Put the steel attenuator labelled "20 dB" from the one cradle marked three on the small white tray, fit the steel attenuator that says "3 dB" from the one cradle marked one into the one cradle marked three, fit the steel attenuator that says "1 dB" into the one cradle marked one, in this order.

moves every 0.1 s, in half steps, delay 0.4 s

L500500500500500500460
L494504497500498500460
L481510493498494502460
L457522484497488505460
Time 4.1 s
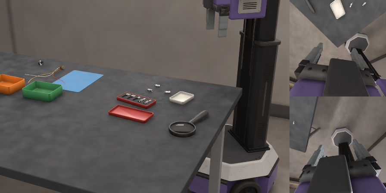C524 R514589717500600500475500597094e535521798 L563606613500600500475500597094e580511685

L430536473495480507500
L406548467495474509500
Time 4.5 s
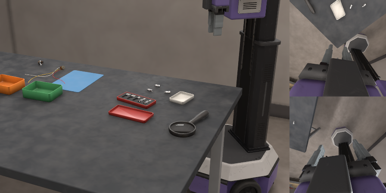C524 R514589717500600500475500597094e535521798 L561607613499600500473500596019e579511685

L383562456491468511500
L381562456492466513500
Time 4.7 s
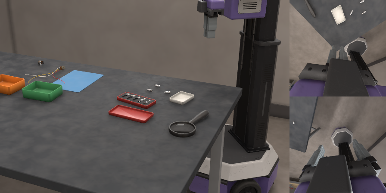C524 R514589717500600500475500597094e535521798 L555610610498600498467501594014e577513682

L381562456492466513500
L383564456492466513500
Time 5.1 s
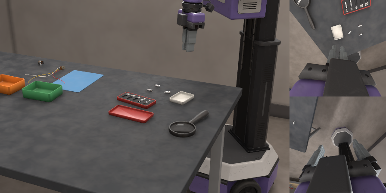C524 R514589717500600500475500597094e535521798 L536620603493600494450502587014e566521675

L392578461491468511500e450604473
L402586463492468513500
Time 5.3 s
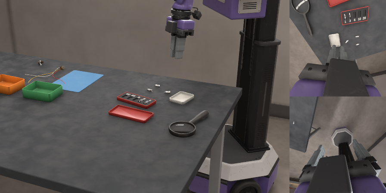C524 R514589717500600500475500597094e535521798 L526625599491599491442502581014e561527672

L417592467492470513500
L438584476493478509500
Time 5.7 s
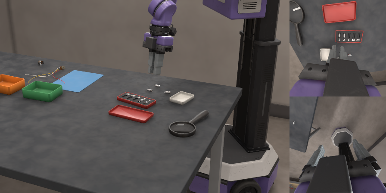C524 R514589717500600500475500597094e535520798 L507638592488598484427502568014e551543666

hold
hold
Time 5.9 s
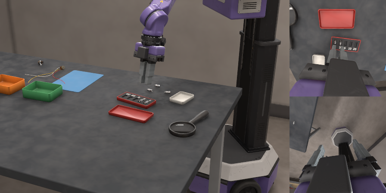C524 R514589717500600500475500597094e535520798 L500646589486597481421501562014e548552664

L500500500
hold
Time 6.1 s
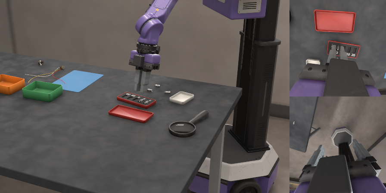C524 R514589717500600500475500597094e535520798 L497651588486597480419500559014e547559662

hold
L498512502
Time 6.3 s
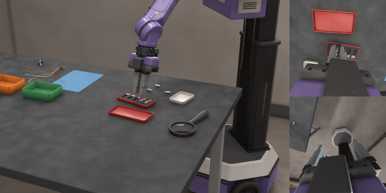C524 R514589717500600500475500597094e535520798 L496652588485597479419500558014e547561661

L498526502
L498534502
L500534500
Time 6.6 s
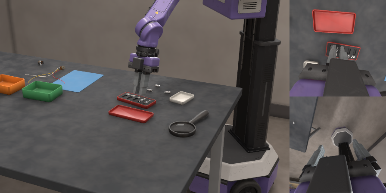C524 R514589717500600500475500597094e535520798 L496653588485597479419500558014e547561661

L500526500
L500516500
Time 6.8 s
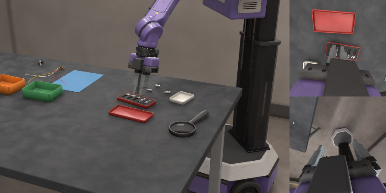C524 R514589717500600500475500597094e535520798 L496653588485597479419500558014e547561661

L500508502
hold
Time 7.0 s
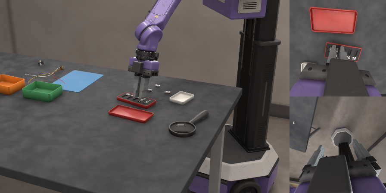C524 R514589717500600500475500597094e535520798 L496657588485597479419500558014e547564661

hold
L500502500500500500494
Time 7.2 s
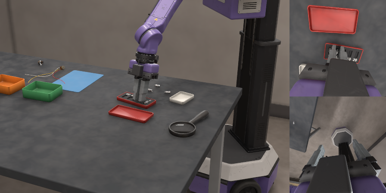C524 R514589717500600500475500597094e535520798 L496659588485597479419500558014e547565660

hold
hold
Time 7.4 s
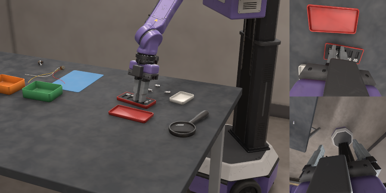C524 R514589717500600500475500597094e535520798 L496659588485597479419500558014e547566660

hold
hold
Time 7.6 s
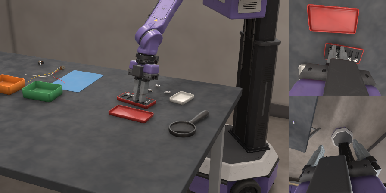C524 R514589717500600500475500597094e535520798 L496659588485597479419500558014e547566660

hold
L500492500
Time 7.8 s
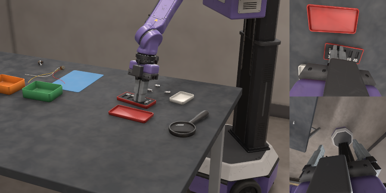C524 R514589717500600500475500597094e535520798 L496659588485596479419500558009e547566660

L504480501
L517460504
L538446509e501442522
L569450517
L596464525
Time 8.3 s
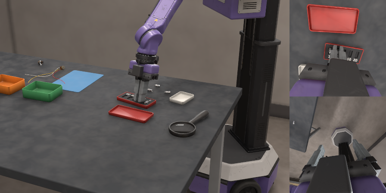C524 R514589717500600500475500597094e535520798 L496659588485597479419500558009e547566660

L617482530
L623496531502500498500e530422512
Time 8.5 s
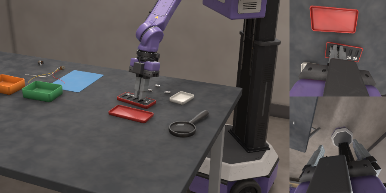C524 R514589717500600500475500597094e535520798 L497655589485597479419500558009e547563661

L619512530e530438500
L607522528e531454488
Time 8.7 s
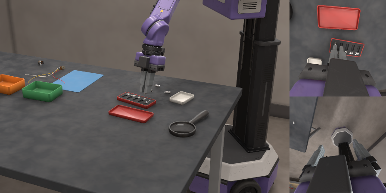C524 R514589717500600500475500597094e535521798 L503651590484596479419500558009e547557663

L582528521e526472480
L554526513e518486481
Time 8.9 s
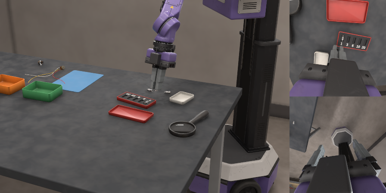C524 R514589717500600500475500597094e535521798 L513649592484596478419500558009e549549665

L527518506
hold
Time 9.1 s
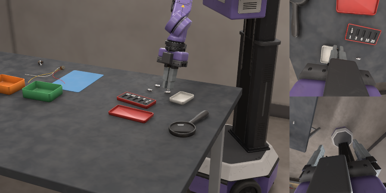C524 R514589717500600500475500597094e535521798 L523650595484596479419500559009e552543666

L502502502
hold
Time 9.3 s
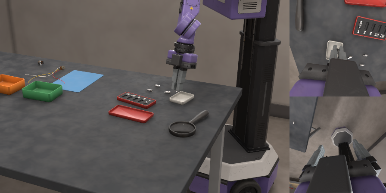C524 R514589717500600500475500597094e535521798 L530653596485597479419500558009e555539664

hold
hold
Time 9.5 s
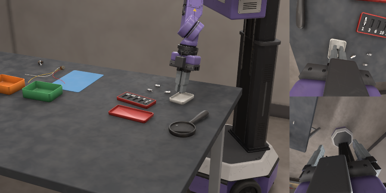C524 R514589717500600500475500597094e535521798 L532654597485597479419500558009e556539663

L500510500
L500520500
L500528500
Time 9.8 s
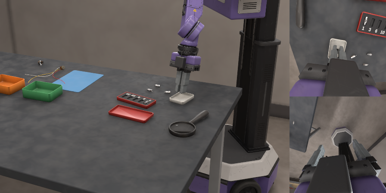C524 R514589717500600500475500597094e535521798 L532655597485597479419500558009e556539662

L502526500
L500520500
L500512502500500500506
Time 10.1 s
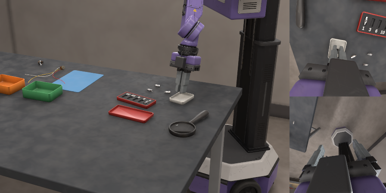C524 R514589717500600500475500597094e535521798 L532655597485597479419500558009e556539662

hold
hold
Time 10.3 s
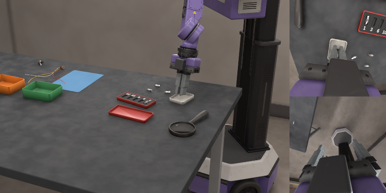C524 R514589717500600500475500597094e535521798 L532657597485597479419500558009e555540661

hold
hold
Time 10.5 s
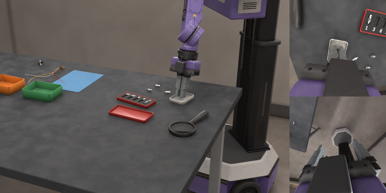C524 R514589717500600500475500597094e535521798 L532659597485597479419500558009e555541660

hold
L500488500
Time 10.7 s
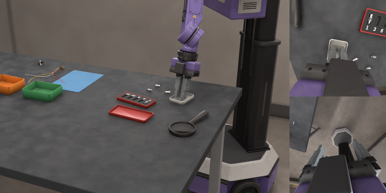C524 R514589717500600500475500597094e535521798 L532660597485597479419500558015e555542660

L496472499
L474452489
L449440481
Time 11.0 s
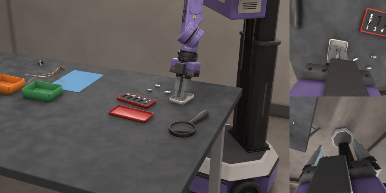C524 R514589717500600500475500597094e535521798 L532660597485597479419500558015e555542660

L412450466e471530526
L387470455e465560509
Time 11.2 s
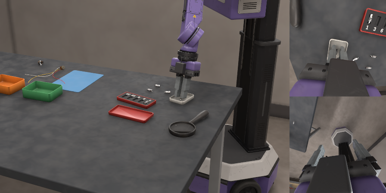C524 R514589717500600500475500597094e535521798 L532659597485597479419500558015e555542660

L374496451e464586489
L378512452e474594473
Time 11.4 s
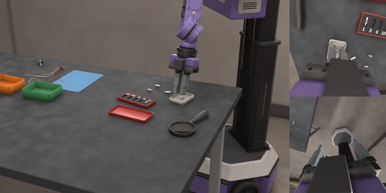C524 R514589717500600500475500597094e535521798 L530655596485597479419500558015e555540662

L404522463
L436524475
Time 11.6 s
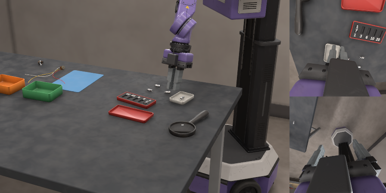C524 R514589717500600500475500597094e535521798 L523650593485597479419500558015e553541664

L468516486
hold
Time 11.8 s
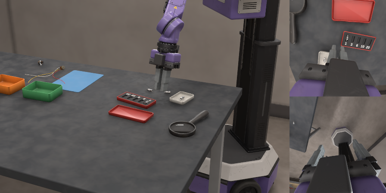C524 R514589717500600500475500597094e535521798 L512650589486597479419500558015e550548664

L496502499
hold
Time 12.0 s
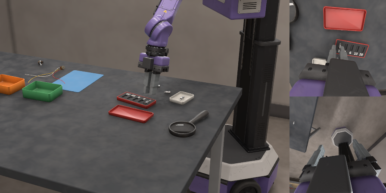C524 R514589717500600500475500597094e535520798 L503652586486597480419501558015e548556661

hold
hold
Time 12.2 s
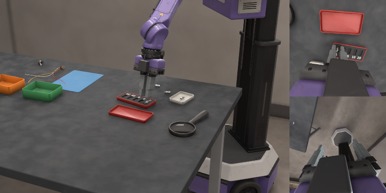C524 R514589717500600500475500597094e535520798 L501654585486597479419501558015e548561659

L498510502
L497520505
L497528505
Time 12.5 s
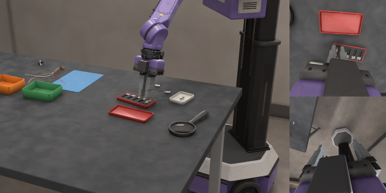C524 R514589717500600500475500597094e535521798 L501654585485597479419500558015e548561659

L498526502500500502500
L500520500
L500512500
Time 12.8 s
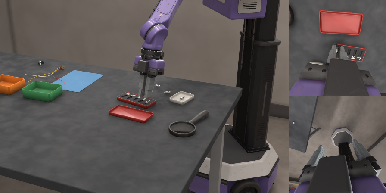C524 R514589717500600500475500597094e535521798 L501654585485597479419500558015e548561659

hold
L500502500498500500494
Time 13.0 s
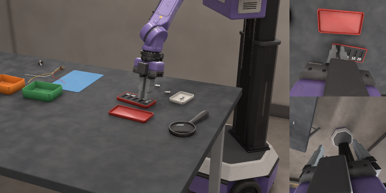C524 R514589717500600500475500597094e535521798 L500656585485597479419500558015e548563659

L502500500
L504500497
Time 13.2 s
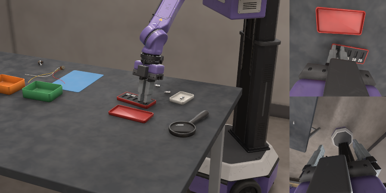C524 R514589717500600500475500597094e535521798 L500658585485597479419500558015e548564658

hold
hold
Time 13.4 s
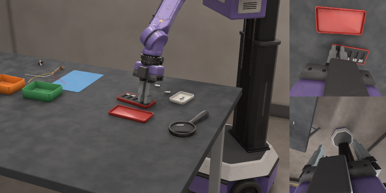C524 R514589717500600500475500597094e535521798 L500659585485597479419499558015e548564658

hold
hold
